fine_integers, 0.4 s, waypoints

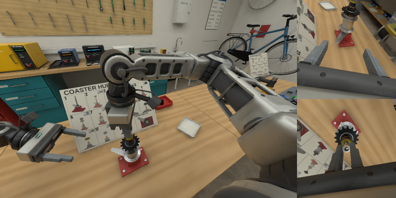R 337 -77 206, 0 0 -100, -88 47 0, 16. L 414 98 141, -37 -85 -37, -92 40 0, 79. Base. Camera 119 -40 475, 74 -38 -56, -45 -89 0
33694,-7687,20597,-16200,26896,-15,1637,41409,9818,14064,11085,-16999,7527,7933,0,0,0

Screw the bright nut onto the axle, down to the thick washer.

33711,-7679,19398,-16183,26901,-15,892,41397,9797,14080,11092,-17007,7540,7933,-23,0,0
